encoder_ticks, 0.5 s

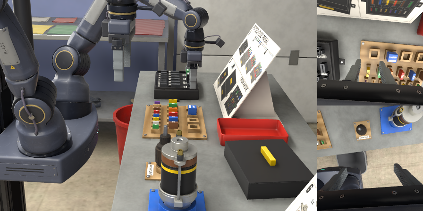R joints -8 -8 -6 88 -21 99 -1, 325 -329 291, 0 0 -100, 0 -100 0, 110. L joints -10 31 6 86 -24 71 29, 498 146 107, 0 1 -100, 5 -100 -1, 42. Torso joints 451. Base. Camera 477 -1353 596, -6 93 -36, 100 7 2
1959,1962,1983,3053,1808,3178,2034,110,1930,2399,2118,3029,1773,2852,2373,42,451,0,0,2048

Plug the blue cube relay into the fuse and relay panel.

1958,1962,1983,3054,1808,3178,2035,110,1861,2491,2118,3028,1762,2788,2472,42,451,0,0,2048
